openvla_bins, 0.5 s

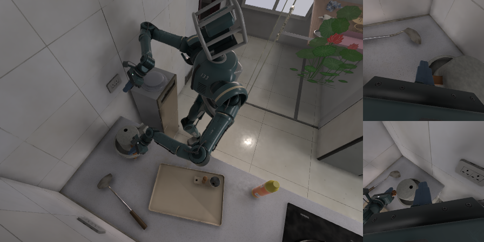R -319 -177 962, -68 63 37, -45 -76 47, 0. L -306 191 1011, -70 60 38, -41 -78 47, 0. Base. Camera 1101, 0 -52 -85

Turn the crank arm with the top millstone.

128 128 128 128 128 128 0 163 111 138 126 110 97 0 128 128 128
